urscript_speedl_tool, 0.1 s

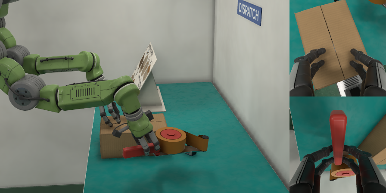R -1 638 1324, 29 91 29, -43 -15 89, 15, tips 18 -15 145, 18 16 145, -18 16 146, -18 -15 146. L -124 635 1596, 43 89 -13, -28 0 -96, 63, tips 19 40 147, 18 -39 147, -18 -45 147, -18 42 147. Base. Camera 765, -1 32 95, 100 2 0

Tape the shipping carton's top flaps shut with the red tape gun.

speedl(in_tool([-0.149, 0.196, -0.042, -0.56, -0.02, 1.26]), a=5) # right
rq_move(254) # right
set_thumb([0.000, 0.000, 0.000]) # right
set_index([0.000, -0.001, -0.012]) # right
set_middle([0.000, 0.000, 0.000]) # right
set_ring([0.000, 0.000, 0.000]) # right
speedl(in_tool([0.001, -0.001, 0.010, 0.00, 0.00, 0.00]), a=5) # left
rq_move(127) # left
set_thumb([0.000, 0.000, 0.000]) # left
set_index([0.000, 0.000, 0.000]) # left
set_middle([0.000, 0.010, -0.006]) # left
set_ring([0.000, -0.015, -0.001]) # left
set_base([0.000, 0.000, 0.00])
